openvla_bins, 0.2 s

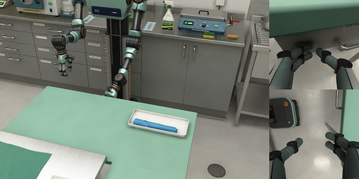R -450 -118 1917, 10 80 59, -30 59 -75, 50, tips 0 -34 145, 12 33 146, -12 33 147. L -216 119 1866, -51 79 -34, -82 -32 48, 6, tips 0 12 146, 12 -11 147, -12 -11 147. Base. Camera 1884, 1 -84 -55

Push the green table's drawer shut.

128 128 128 128 128 128 101 128 128 128 128 128 128 128 128 128 129 127 129 128 128 128 28 128 131 128 128 124 128 128 124 128 128 128 128
